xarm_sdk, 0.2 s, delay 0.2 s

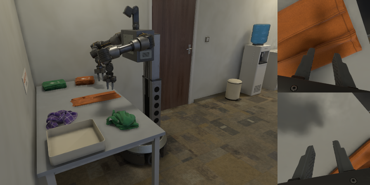R 358 -250 880, 3 20 -98, -80 59 10, 34. L 351 30 873, 0 -12 -99, -80 60 -7, 34. Base. Camera 840 1628 1454, -41 -84 -36, -89 45 -2
right.set_servo_cartesian([358.2, -250.0, 879.9, 174.4, 10.5, -127.6])
right.set_gripper_position(266)
left.set_servo_cartesian([351.2, 30.0, 873.2, -175.9, -5.2, -127.1])
left.set_gripper_position(265)
base.move(0.0, 0.0, 0.0)

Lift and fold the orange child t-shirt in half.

right.set_servo_cartesian([330.8, -168.1, 854.3, 176.2, 12.7, -110.5])
left.set_servo_cartesian([326.6, 44.1, 849.8, -176.1, -9.8, -110.4])
